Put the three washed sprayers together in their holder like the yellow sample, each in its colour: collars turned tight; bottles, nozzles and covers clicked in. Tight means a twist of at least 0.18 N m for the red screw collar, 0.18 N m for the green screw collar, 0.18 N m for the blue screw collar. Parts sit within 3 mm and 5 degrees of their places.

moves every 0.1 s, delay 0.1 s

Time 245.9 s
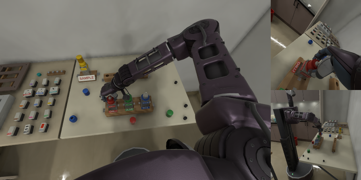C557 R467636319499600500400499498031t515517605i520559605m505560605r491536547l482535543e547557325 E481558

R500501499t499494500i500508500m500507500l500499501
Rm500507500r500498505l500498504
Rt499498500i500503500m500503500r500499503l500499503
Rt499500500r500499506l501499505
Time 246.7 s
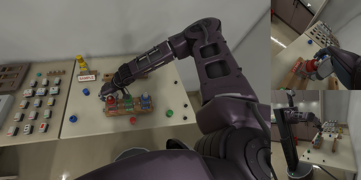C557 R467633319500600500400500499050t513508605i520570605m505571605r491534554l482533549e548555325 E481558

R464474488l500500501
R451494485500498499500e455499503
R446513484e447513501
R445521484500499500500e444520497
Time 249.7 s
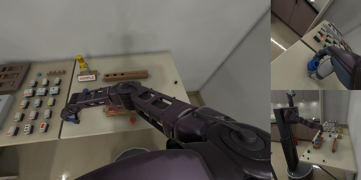C557 R411665304500600500400500494036t513514605i520562605m505564605r491534555l482533550e496596301 E481558

Rt500504500i500495500m500496500
Rt500504500i500495500m500496500e501504498
Rt500499500i499500500m500496500
Rt500504499i499498499m500499500
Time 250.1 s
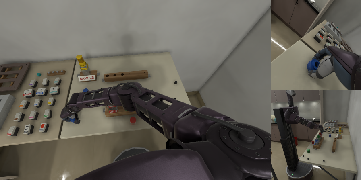C557 R411665304500600500400500494032t513515605i521559606m505560605r491534555l482533550e496596301 E481558

Rt501512498i499495499m500497499r500500499l500500499
Rt501519496i499492498m500495498r500500497l500500498
R500492499t501520495i499491498m500493497l501500498
R500477499500499500500i499489497m500491497l501500498e508497508
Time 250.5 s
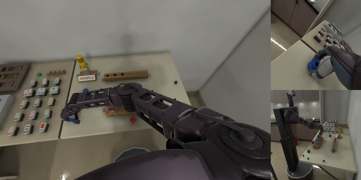C557 R411665304500600500400500494029t512518604i520559605m505560605r491534554l482533549e496597300 E481558

R504463500500498500500r500500498l501500498
R512453502500497500500t502517496r500500498
R522450505500496500500r500500498l500500498
R532454506499496500500
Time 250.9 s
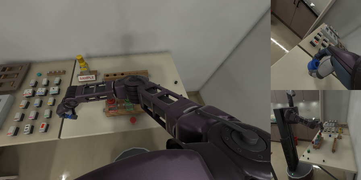C557 R415647305500600501400500490029t512518604i520558605m506560605r492534551l483533546e504592309 E481558

R540460507499495500500t503518496r500500498l500500498
R546466508500495500500
R550472509500495500500
R552476510499495499500r500501498l500501499e550484516
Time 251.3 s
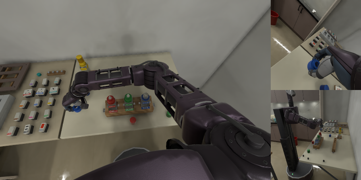C557 R433633308499600501401499484029t513518604i520558605m506559605r492533549l482533544e522586318 E481558

R553479510499495499500e551483512
R553480510499496499500e552483508
R554482510499496499500e553485503
R553482510499495500500e552484499
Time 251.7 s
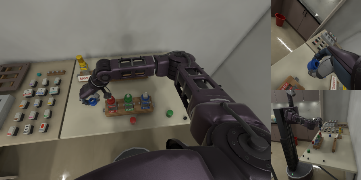C557 R451625312500600500402500479029t513518605i520558605m506559605r492534548l482534544e538581321 E481558

R554482510500495500500
R553481510500496500500
R553481510500496499500
R553482510499495499500
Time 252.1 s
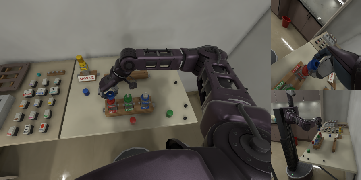C557 R473618316499600501404499473029t513517605i520558605m506559605r492534548l482534544e558575319 E481558

R554483511499495499500
R554485511499495499500
R555491511499495500500
R553502510499496500500
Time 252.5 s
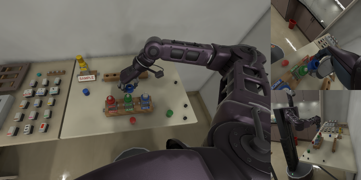C557 R495612320500600500406500467029t513518605i520558605m506559605r492534548l482534544e577569312 E481558

R545517509500496500500
R531533506500496499500
R516539503500497499500
R505536501500498499500e499509499
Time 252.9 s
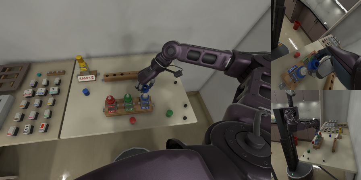C557 R511620323500600500408500461029t513517605i520558605m506559605r492534548l482534544e588568303 E481558

R500525500
R499512499
hold
hold
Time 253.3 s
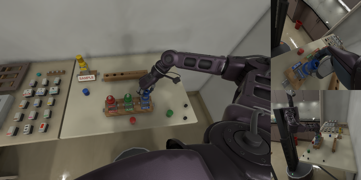C557 R512629323500600500408500460029t513517605i520558605m506559605r492534548l482534544e587571302 E481558

hold
R499499500
hold
R498499500
R498499500
hold
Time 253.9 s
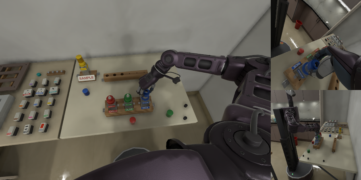C557 R512629324500600500408500460029t513517605i520558605m506559605r492534548l482534544e587571302 E481558

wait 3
R498501498t501519495i499491498r500501499l500501499
R498502498
R499504499
R499506499
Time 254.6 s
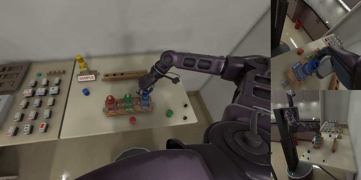C557 R511629323500600500408500460029t512518604i521558605m506560605r492535547l482535543e587571303 E481558

R499506499
R499504499
R500504498
R499499499
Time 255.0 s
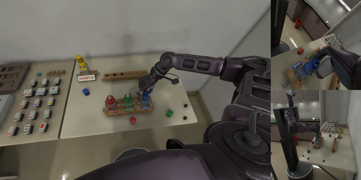C557 R511631324500600500408500460029t512518604i521558605m506560605r492535547l482535543e587572303 E481558

hold
R499497500
hold
Rt503518496m499491497r499501500
hold
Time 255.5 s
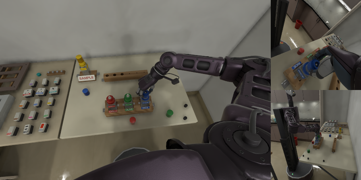C557 R511630323500600500408500460029t512518604i521558605m506560605r492535547l482535543e587572303 E481558

hold
R499499499
R500498499
hold
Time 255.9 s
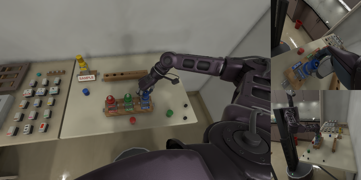C557 R511630323500600500408500460029t513518605i521558605m505559605r491536547l482535543e587572303 E481558

R500500499
R500502499
R499503499
R499503499
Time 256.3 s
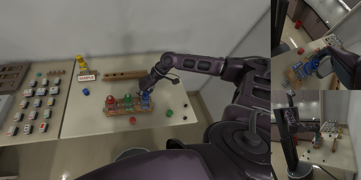C557 R512630323500600500408500460029t513518605i521558605m505559605r491536547l482535543e587572302 E481558

R499505499
R499499499
hold
hold
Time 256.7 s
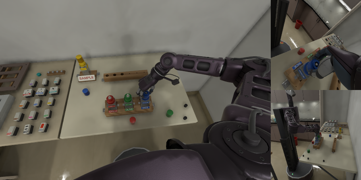C557 R511631323500600500408500460029t514517605i521558605m505559604r491536547l482535543e587572302 E481558

hold
R499500499t500519495m500492498
hold
R500500499
R500499499
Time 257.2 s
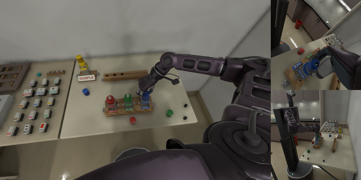C557 R512631323500600500408500460029t512518604i521558605m505560605r491536547l482535543e587572302 E481558

R499498499
R499498500
hold
R499501500
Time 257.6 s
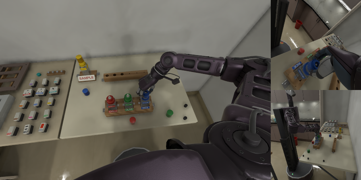C557 R512630323500600500408500460029t512518604i521558605m505560605r491536547l482535543e587572302 E481558

R499503500t503518495m500491497
R499504499
R499500499
hold
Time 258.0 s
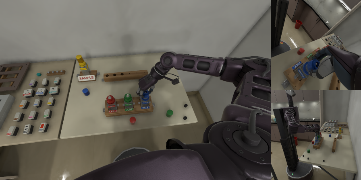C557 R511631324500600500408500460029t513518604i521558605m505559605r491536547l482535543e587572303 E481558

hold
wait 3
R499500499
hold
R499499499
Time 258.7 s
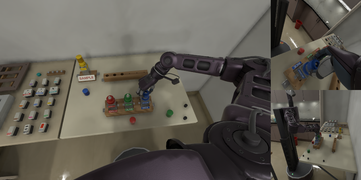C557 R511630323500600500408500460029t513518604i521558605m505559605r491536547l482535543e587572303 E481558

hold
R500499499
R500500499
R499502499
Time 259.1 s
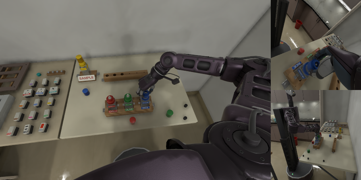C557 R512630323500600500408500460029t513518604i521558605m505559605r491536547l482535543e587572302 E481558

R499503499
R499503499
R499504499
R499505499
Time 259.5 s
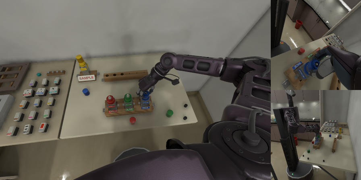C557 R512631323500600500408500460029t513518604i521558605m505559605r491536547l482535543e587572302 E481558

R499506499
R499504499
R499499499
hold
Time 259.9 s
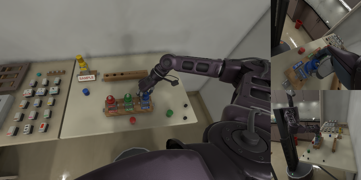C557 R511633323500600500408500460029t513518604i521558605m505559605r491536547l482535543e587573303 E481558

hold
hold
hold
hold
R500500499500516500500
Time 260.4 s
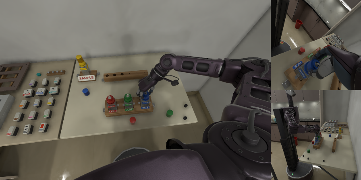C557 R511633323500600500408500460029t513518604i521558605m505559605r491536547l482535543e587573302 E481558

R500500499500531500500
R500501498500539500500
R500501499500540500500
R500501499500540500500
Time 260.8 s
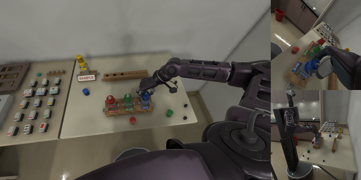C557 R512633323500600500400500507029t512518604i521558605m505559605r491536547l482535543e592571297 E481558

R500501499500540500500
R500501499500540500500
R500501499500541499500
R499501499500541499500
